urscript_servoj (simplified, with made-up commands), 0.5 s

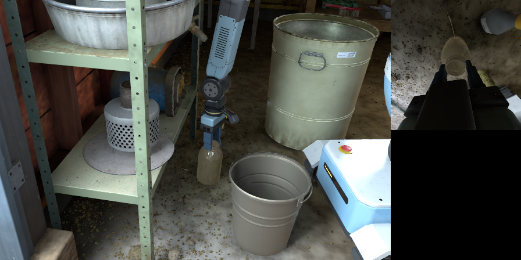R joints 21 106 -2 65 9 9 8, 697 -221 167, 0 0 -100, -60 -80 0, 48. Camera 859 929 901, -7 -86 -51, -100 7 3
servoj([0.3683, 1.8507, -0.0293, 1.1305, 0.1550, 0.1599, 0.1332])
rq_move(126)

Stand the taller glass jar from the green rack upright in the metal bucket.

servoj([0.3819, 1.7101, -0.0148, 1.3524, 0.1444, 0.0775, 0.1139])
rq_move(152)
